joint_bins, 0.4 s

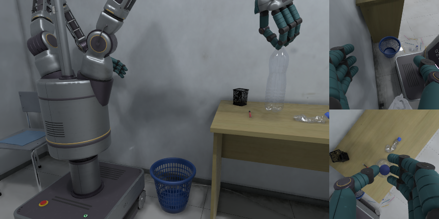R joints 70 11 -13 77 16 51 52, 219 -1030 1142, 26 -34 -90, -78 -62 1, 26, tips 0 -27 231, 37 21 234, 0 27 235, -37 21 234. L joints 5 24 -8 130 45 49 -61, 458 24 951, -8 -78 -63, -98 17 -9, 171, tips 0 103 232, 37 -96 235, 0 -96 235, -37 -96 235. Torso joints 18. Camera -897 -863 1106, 91 33 -27, 33 -94 -3

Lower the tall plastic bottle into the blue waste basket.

122 92 131 165 128 129 101 14 128 128 128 128 128 128 128 128 128 128 128 128 128 128 128 128 128 128 128 183 128 121 128 128 139 128 128 139 128 128 139 128 128
